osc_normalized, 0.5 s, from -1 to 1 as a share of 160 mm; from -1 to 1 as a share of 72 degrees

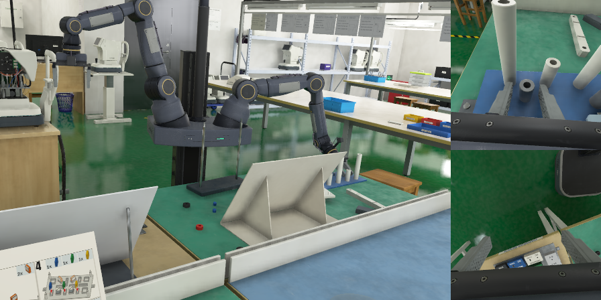R 182 -566 1151, 0 0 -100, 0 100 0, 110. L 275 684 780, 83 23 -50, 27 -96 0, 40. Base. Camera 1974 -493 1389, -92 30 -26, 29 95 7

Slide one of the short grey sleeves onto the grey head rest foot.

[0.000, 0.000, 0.000, 0.000, 0.000, 0.000, -1.00, 0.000, 0.000, 0.000, 0.000, 0.000, 0.000, 0.99, 0.000, 0.000, 0.000]
